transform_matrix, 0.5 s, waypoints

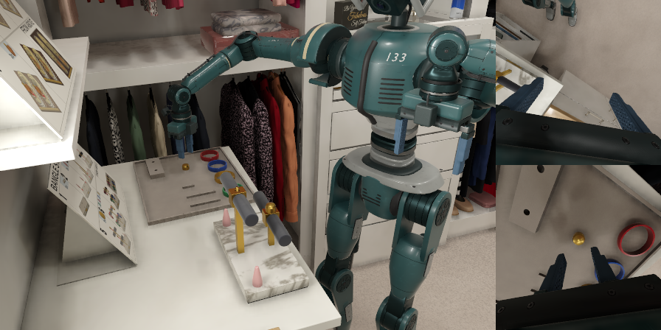R 349 -573 77, 0 1 -100, -93 -38 0, 42. L 308 267 338, 0 0 -100, 0 100 0, 110. Base. Camera 1034 617 710, -56 -69 -46, -77 64 -4
right matrix: 0.379 -0.925 0.000 0.349 -0.925 -0.379 0.005 -0.573 -0.005 -0.002 -1.000 0.077; gripper: 0.042
left matrix: -1.000 -0.001 0.001 0.308 -0.001 1.000 -0.001 0.267 -0.001 -0.001 -1.000 0.338; gripper: 0.110
base: 0.000 0.000 0.000

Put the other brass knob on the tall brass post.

right matrix: 0.410 -0.912 -0.003 0.348 -0.912 -0.410 0.000 -0.583 -0.001 0.002 -1.000 0.073
left matrix: -1.000 -0.001 0.000 0.308 -0.001 1.000 0.000 0.267 0.000 0.000 -1.000 0.337
